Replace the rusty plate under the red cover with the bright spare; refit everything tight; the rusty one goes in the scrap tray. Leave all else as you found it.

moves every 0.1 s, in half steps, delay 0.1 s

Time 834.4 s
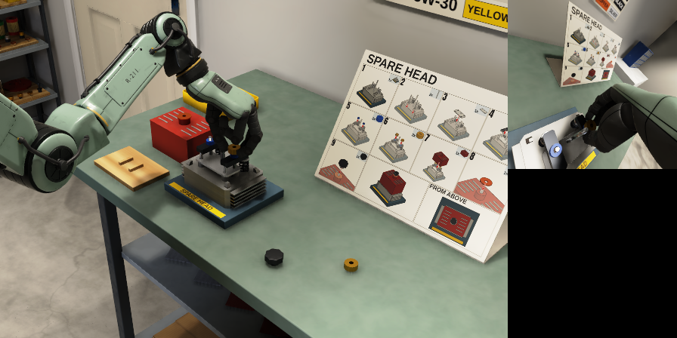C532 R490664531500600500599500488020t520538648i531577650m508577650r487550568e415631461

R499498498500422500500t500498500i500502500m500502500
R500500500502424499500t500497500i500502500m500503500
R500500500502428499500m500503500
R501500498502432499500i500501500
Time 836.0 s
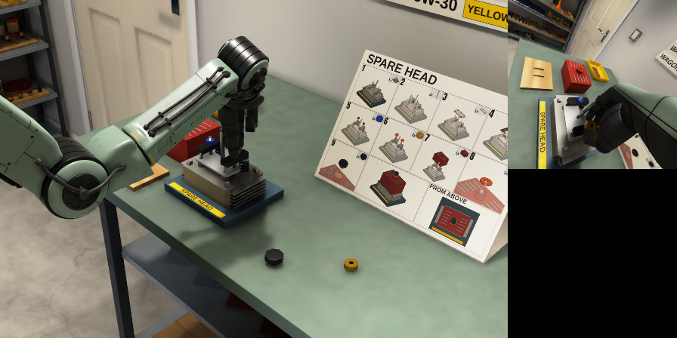C532 R490664530500600500498500600017t520539647i530576649m508576649r487548577e431630449

Ri499489497m500489496r500500496
R498498501500504500500t502521493i499489497
R498498501500530500500r500500497
R496498499500558500500r500501497
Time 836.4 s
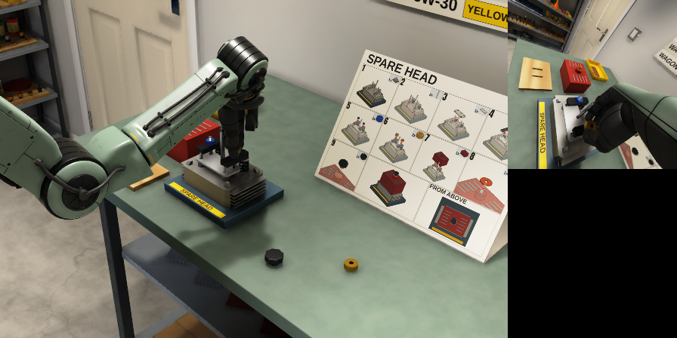C532 R490664530500600500508500600016t520539648i531574649m508575649r487548573e429631448

R496498499500570500500
R498500501499570498500t503520493r500501497
R498500501499570498500
R498498501499570498500t503519494i498491497r499501498
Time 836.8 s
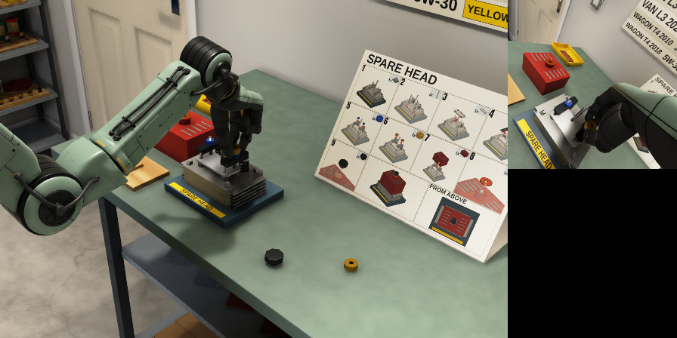C532 R490664530500600500558500582016t519540648i531574649m508576649r487549569e419636446

R498498501500568500500
R498500501500568500500
R498500501498570499500t504518494r500502499
R498498501498572499500m499490496
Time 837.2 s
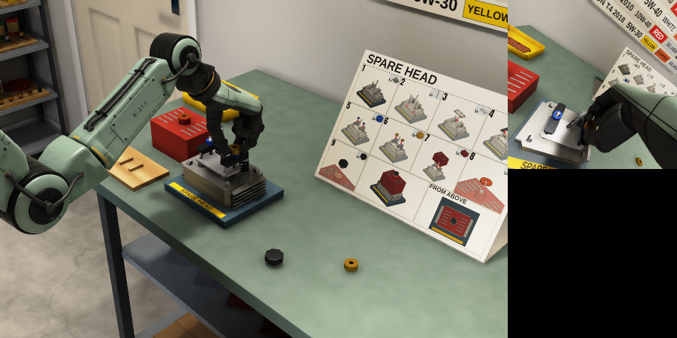C532 R490664530500600501591500541016t519540648i531575649m508576649r486551568e414636450

R498500501498574501500t503517494
R498500501498576501500
R498498501498578499500
R498498501498570499500t502519494i498489497m500489496
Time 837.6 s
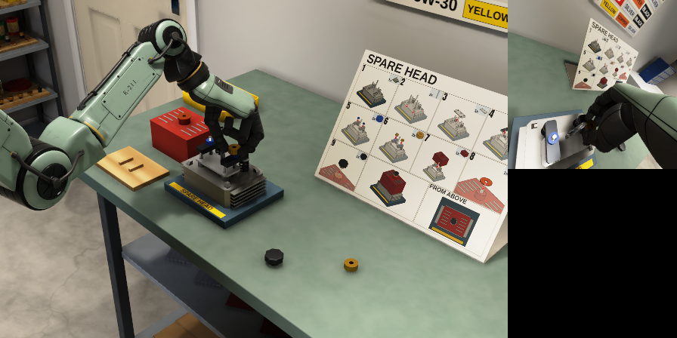C532 R490664531500600501599500485016t520540648i531575650m508575649r486552568e415631461

R498498499498540501500
hold
hold
Rt502515495i498491496m499491496
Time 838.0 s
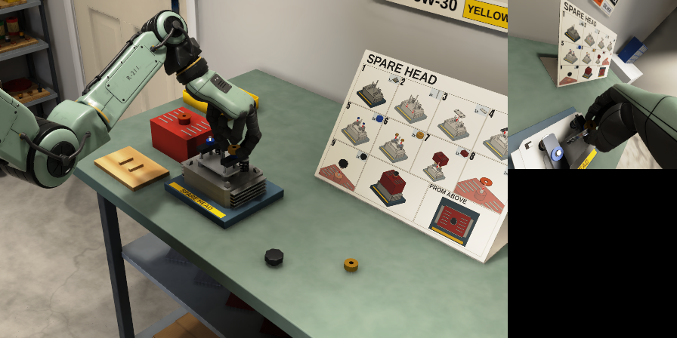C532 R490664531500600500595500468016t520540648i531575650m508575649r486552568e416628465

R499500498498494501500t501507498i499496499m500496499
R499500498500466500500t499500500i500500501m500501500
R497498497500436500500t500499500i500501500
R497500497500424500500i500501500m500501500
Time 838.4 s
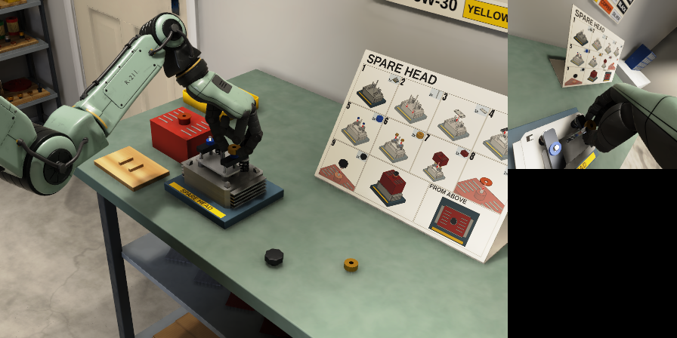C532 R489663531500600500600500492019t520539648i531577651m508577650r486552568e415632460

R499502498500422500500t500499499i500500499
R500500500500426500500t500498500i500501500m500501500
R500500500500428500500t500497500i500502499m500503499
R499500498502430501500m500504499
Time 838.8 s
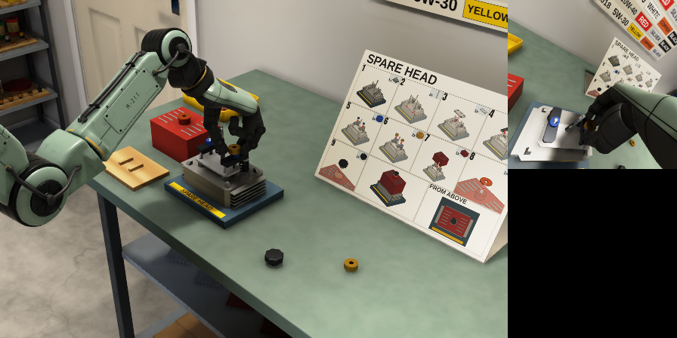C532 R489664531500600499588500548023t520537648i531579650m508579650r486552568e414637450

R501500498502432501500
R503498497502430501500i500501500m500501500
R504498499502430501500t500498501m500499501r500498505
R504500499500432500500t499497501r500497508
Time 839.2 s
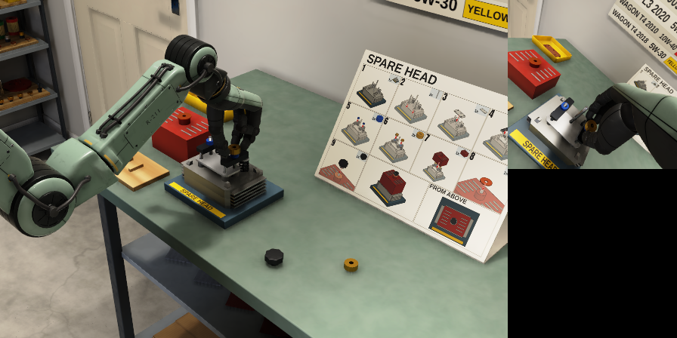C532 R489664530500600500551500586026t520535648i531580649m508581649r486551568e420636446

R502500499500430500500t499501501i499498501r500497511
R502500499501426502500t499504500i499497500m500496500
R504500499501436502500i500496500m500495500
R502498499501466502500t500503500i500495500m500495500
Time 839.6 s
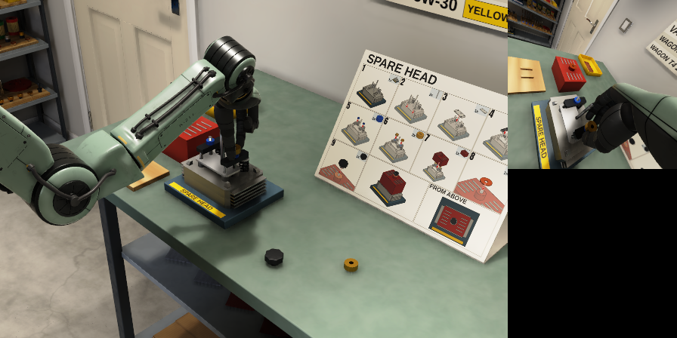C532 R490664530501600499502500600022t519537649i530578650m508578650r486548579e430631449

R499498498501502502500t500499500m500495500
R498500499501538502500i500495500m500499500
R496500499500564500500t501508498i500498499m500496498
R496500499499572498500t502517495i499494497m500492496r500500497
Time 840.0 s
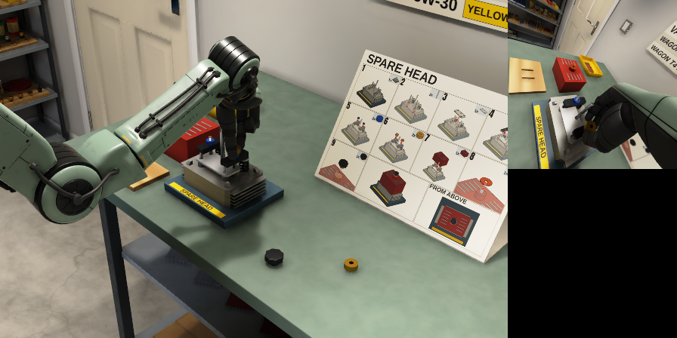C532 R490664530499600500525500597020t519537649i531574650m508577651r486549579e425633447

R499500498499570498500t503525491i498490496m500487494
R500500500500570500500i498489496r500500496
R500500500500570500500t502521493r500500497
R498498501499568498500m499486495r500500497
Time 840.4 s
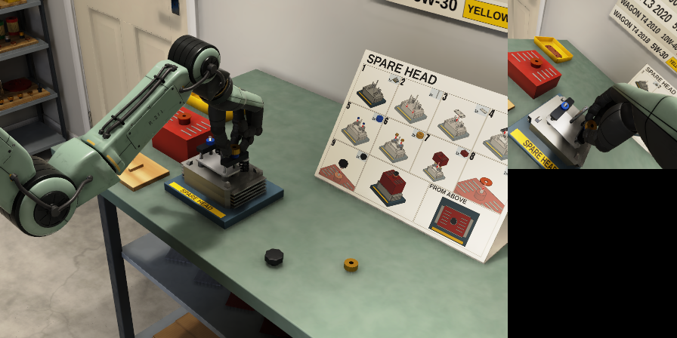C532 R489664530499600500571501571016t520541648i531574649m508576650r486549575e417637447

R498498501499568498500r500500497
R500498500499568498500r500501497
R499498498499546498500
R499498498498518499500r500501497
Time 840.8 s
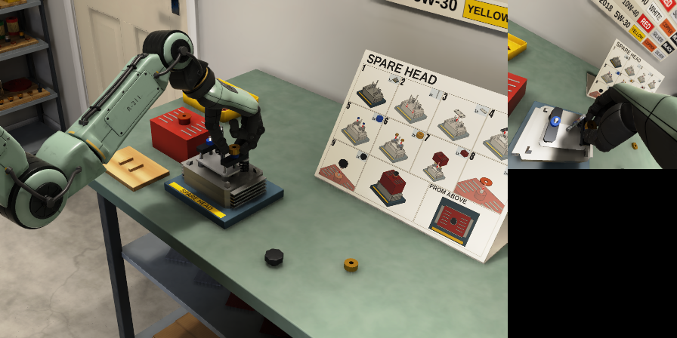C532 R489664531500600501595500532015t520541648i531574649m508576650r486549572e414636451

hold
Rt501521493r500501497
R499498496500500500500
R499500496500526500500
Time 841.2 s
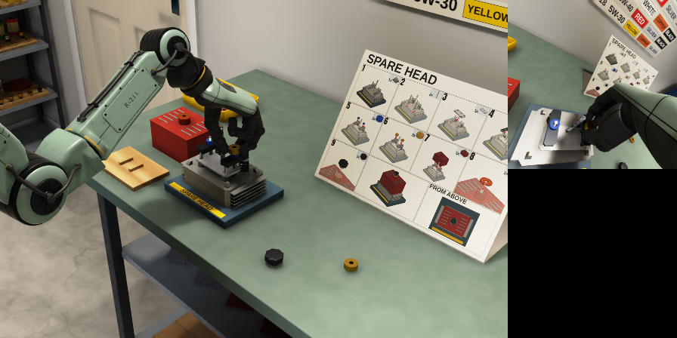C532 R489664531501600500595499530015t520541648i531574649m508576650r486550568e414636452

R499500498501556502500m499486494r500501499
R499500498499572502500
R499500498498578501500
R499498496498562501500
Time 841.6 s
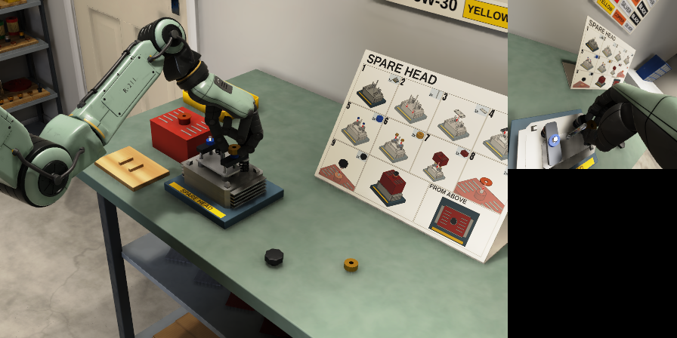C532 R490664531500600501598500480015t519541648i531574649m507576650r486551568e415630462

R499498496498530501500
hold
hold
hold
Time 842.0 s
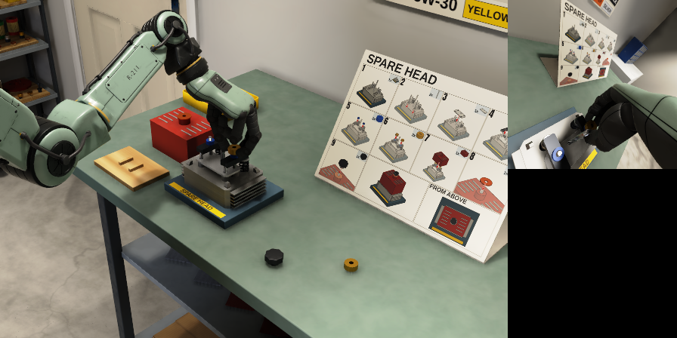C532 R490664531500600500595500468015t518540648i531574649m507576650r486551568e416628465

Rt502511497i499495499m500493498
Rt500499500i499500500m500499500
Ri500501500m500501500
R497500495500496500500
R497500497500468500500t499500500i500500499m500501500
R499500498499434502500t500499500i500500499m500501500
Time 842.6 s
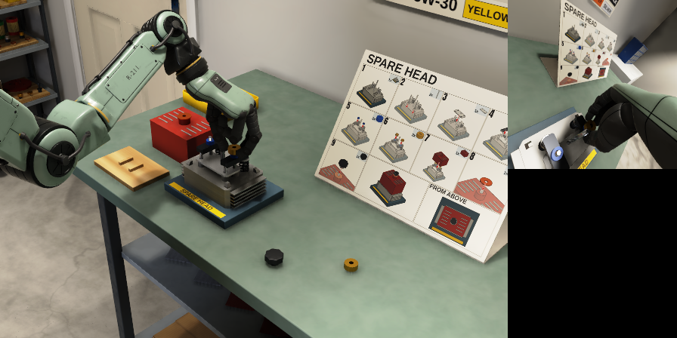C532 R489664531501600500596499472019t519538648i531577650m507578650r486551568e415630463

R499500496499422502500t500496500i500503500m500504500
R499500496500422500500i500503500
R499502498502424499500m500502500
R500502500502426499500r500500501
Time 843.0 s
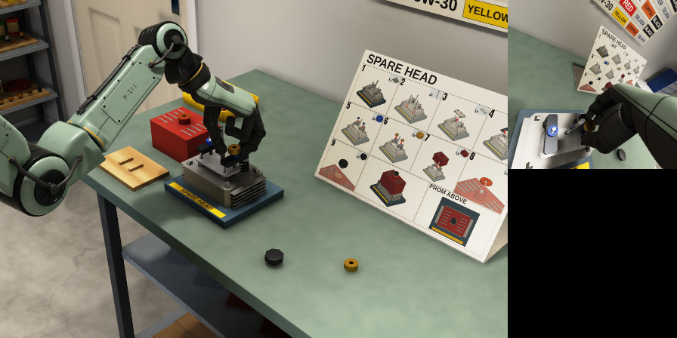C532 R489664530500600499596500528026t518535648i531580649m507581651r486551568e414636452

R500500500502428499500t500498500r500498505
R501498498502430501500t501498500r500499506
R501498498502430501500m501500499r500499506
R502498499502428499500r500499506
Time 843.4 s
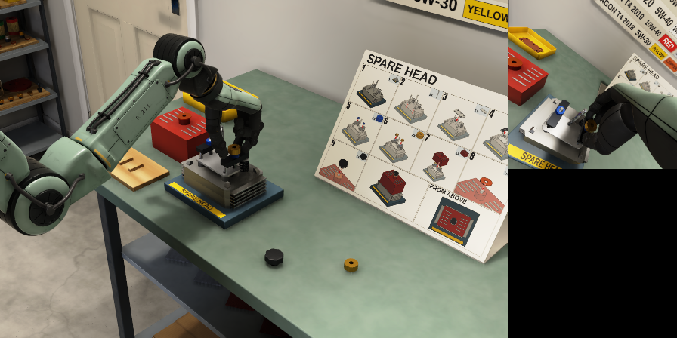C532 R489664530500600499568501573028t519533648i531580649m507581650r486550573e418637446

R502500499502428499500i500500501r500499506
R502500499501428502500t500502501i499499501m500496500r500499505
R502498499501426502500t500504500i499496500
R504496501502436501500t500504500i500494500m500495500
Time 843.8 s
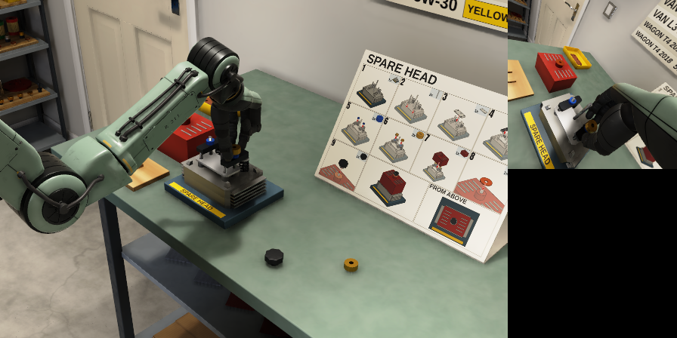C532 R489664530500600499520501598027t519533649i531580650m508579650r486549579e427632448

R502498499502464501500t500501500i500499500m500499500
R498498499501500502500t501506498i500498499m500498498r500500498
R496498499500538500500t502514496i499494498m500494497r500500496
R496498499499564498500t502523492i499489496m499490495
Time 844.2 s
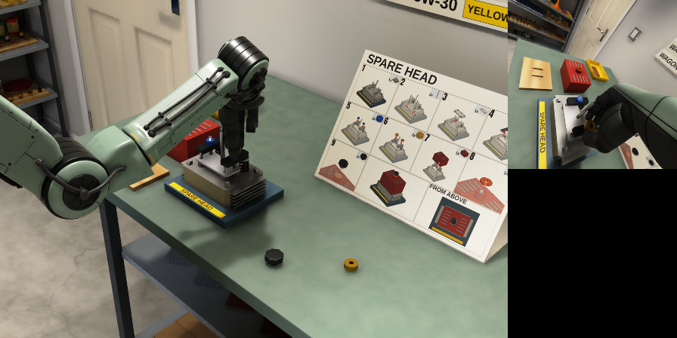C532 R490664530499600499505501600020t520538648i531577650m508577649r486549579e428632448

R496498501502572499500r500500496
R499498502502570499500t504520494i498490497m499488496r500500497
R500498500499570498500t507519494r500500497
R500498500499570498500r500501497
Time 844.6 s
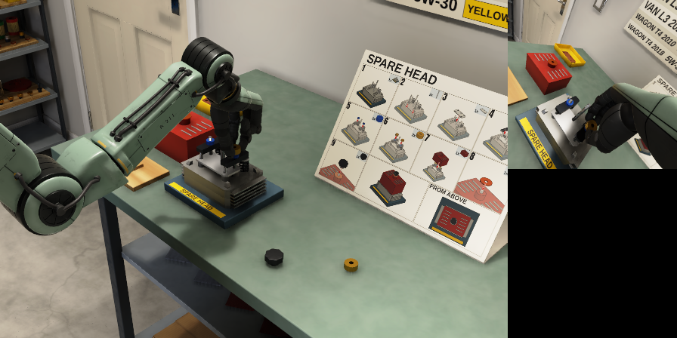C532 R489664530499600500555501583016t516541647i531574649m508577649r486549574e418637446

R500498500499570498500t508518494r500501497
R500498500499570498500t509519493m500487495r500501497
R500498500499568498500r500501497
R500498500499546498500r500501497
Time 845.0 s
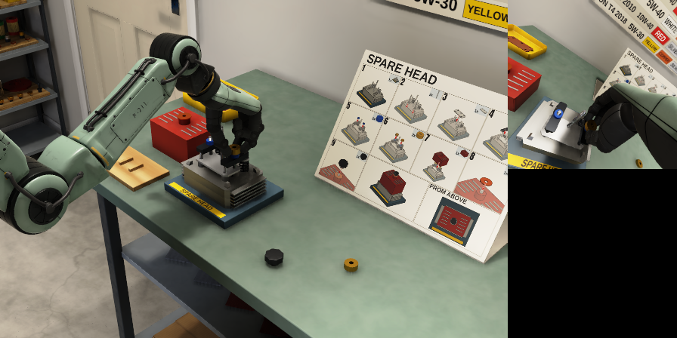C532 R489664530500600500590500544015t515541647i531574649m508577649r486550570e414636451

Rt510519494i498490497
R501498496498504501500
R501498496
Rt505516495i498493498m499489496r500501499
